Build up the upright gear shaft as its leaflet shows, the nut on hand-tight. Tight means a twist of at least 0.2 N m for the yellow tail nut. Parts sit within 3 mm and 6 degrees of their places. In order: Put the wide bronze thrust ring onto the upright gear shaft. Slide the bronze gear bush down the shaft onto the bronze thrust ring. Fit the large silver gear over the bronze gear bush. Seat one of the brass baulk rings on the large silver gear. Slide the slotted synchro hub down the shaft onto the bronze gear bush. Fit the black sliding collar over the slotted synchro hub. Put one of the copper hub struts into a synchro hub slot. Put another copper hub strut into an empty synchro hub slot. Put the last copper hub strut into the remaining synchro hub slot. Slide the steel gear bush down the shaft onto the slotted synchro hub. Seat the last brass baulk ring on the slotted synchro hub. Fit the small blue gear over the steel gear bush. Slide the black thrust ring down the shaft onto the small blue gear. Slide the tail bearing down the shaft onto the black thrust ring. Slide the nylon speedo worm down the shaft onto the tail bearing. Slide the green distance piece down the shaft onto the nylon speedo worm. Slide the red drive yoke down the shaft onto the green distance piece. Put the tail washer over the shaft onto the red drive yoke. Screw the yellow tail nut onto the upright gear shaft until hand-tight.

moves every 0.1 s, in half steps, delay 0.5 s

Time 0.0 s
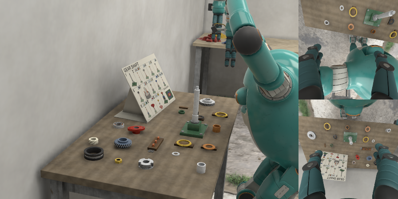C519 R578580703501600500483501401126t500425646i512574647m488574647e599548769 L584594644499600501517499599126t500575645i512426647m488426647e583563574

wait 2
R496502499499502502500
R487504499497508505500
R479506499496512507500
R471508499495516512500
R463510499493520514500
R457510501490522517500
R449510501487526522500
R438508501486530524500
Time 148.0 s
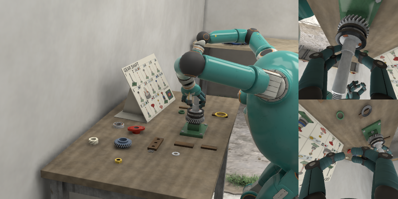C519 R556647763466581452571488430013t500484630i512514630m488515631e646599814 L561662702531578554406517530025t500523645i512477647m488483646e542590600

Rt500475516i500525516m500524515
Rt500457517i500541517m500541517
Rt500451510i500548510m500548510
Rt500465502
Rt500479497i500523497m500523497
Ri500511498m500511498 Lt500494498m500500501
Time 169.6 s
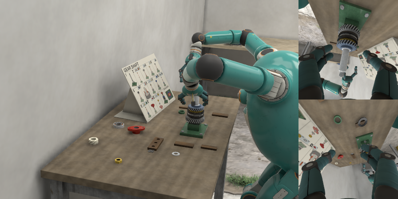C519 R558652759484586452588490453063t500459646i512539647m488539647e638601814 L556653685515572567401511511075t500547646i512454647m488454646e557586575

R518534476518444505500 L411536537496478501500t500496500i500503500m500503500e452490563
R520534475517444507500 L413538537498478501500t500501500i500498500m500498500
R520532475516444510500 L413536537498478501500t500504500
R518532476516444512500 L413538537498476499500t500503500
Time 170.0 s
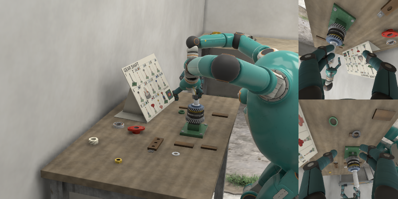C519 R562659755504593463599493493055t500464645i512536646m488536646e626605811 L544646677495575566403511480070t500545646i512458647m488458646e565584568

R520532475515444514500e478506488 L413538537498476499500
R520532475511444515500e485506492 L413536537498478501500
R518532478509446516500e488510493 L412536535498478501500
R519534480508450514500 L410538535498476499500
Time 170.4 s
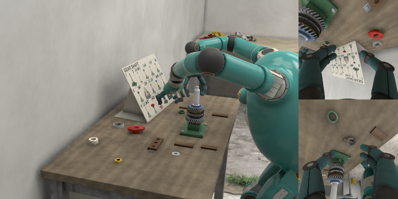C519 R567667750513597479594495535059t500461646i512538646m488537647e617608808 L524654685484577562408511463060t500540645i512462647m488462646e554583581

R514534483506460513500 L413536537498478499500
R508540491502476508500 L413534537498478499500e478528578
R505542496501490502500 L415538536498478499500e480538579
R502526499 L417538536498478501500
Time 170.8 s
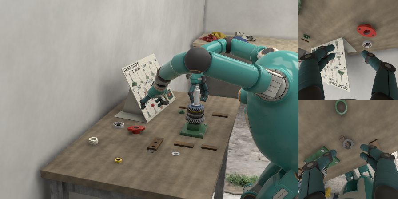C519 R571674745508599494571498571059t500461646i512538646m488537647e613610806 L505662693475578557416512447066t500542645i512459647m488459646e545585596

R500510500500500500500 L426544531498480501500
L450546521500486500500
L478546509
L494528502
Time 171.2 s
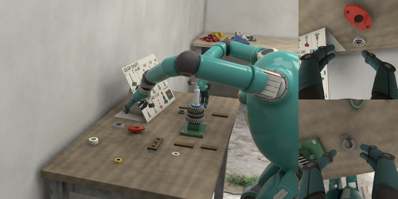C519 R573682742500600500546500589059t500461646i512538646m488537647e611614805 L486671700468580551426512434066t500542645i512459647m488459646e539593612

hold
hold
hold
R498518501t500501500i500499500m500499500
